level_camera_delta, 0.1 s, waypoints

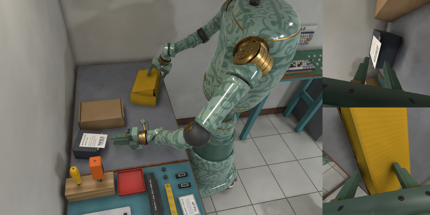R 14 883 1101, -35 94 4, -93 -35 13, 74. L -164 902 646, -98 20 1, 20 98 -2, 32. Base. Camera 990, 4 72 69, 100 -6 0

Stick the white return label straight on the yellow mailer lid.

R519509497498500483499 L501500500501500500500 B499501500
